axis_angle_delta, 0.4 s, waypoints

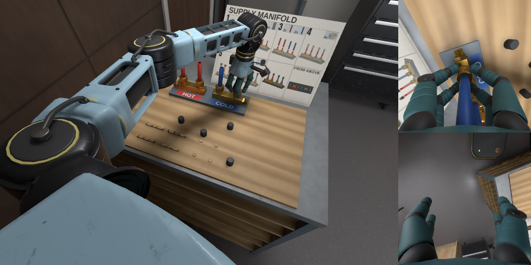R 447 -320 360, 0 0 -100, 0 100 0, 112, tips 19 -66 131, 19 66 131, -19 66 131, -19 -66 131. L 608 334 88, -1 0 -100, -100 -6 1, 17, tips 19 16 131, 19 -17 131, -19 -11 131, -19 10 130. Base. Head 44 53. Camera 108 52 563, 43 42 -80, 69 -72 0

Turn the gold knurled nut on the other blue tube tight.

right position: 0.0 -0.1 0.0; rotation: 0.99 -0.16 0.01 0.1; thumb: 0.0 0.0 0.0; index: 0.0 0.0 0.0; middle: 0.0 0.0 0.0; ring: 0.0 0.0 0.0
left position: 0.0 -0.1 0.0; rotation: 0.00 0.00 1.00 49.4; gripper: 2.0; thumb: 0.0 0.2 0.0; index: 0.0 -0.1 0.0; middle: 0.0 -0.7 0.0; ring: 0.0 0.8 0.1
base: 0.0 0.0 0.0
